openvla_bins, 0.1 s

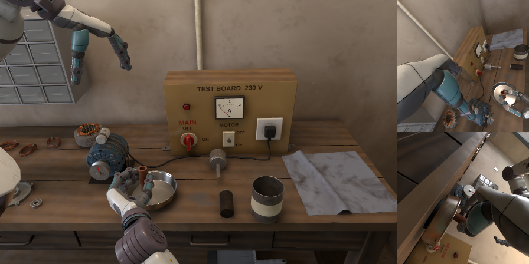R -163 131 833, 30 -51 81, -95 -12 28, 19, tips 22 37 153, 29 76 154, 6 76 154. L -250 -160 754, 4 85 53, -73 39 -56, 119, tips 21 14 152, 30 -130 154, 6 -130 154. Camera 1433, -4 -85 -53

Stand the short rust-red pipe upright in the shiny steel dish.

128 129 128 128 128 128 9 128 128 128 128 128 128 128 128 128 128 128 128 128 128 128 255 128 128 128 128 128 128 128 128 128
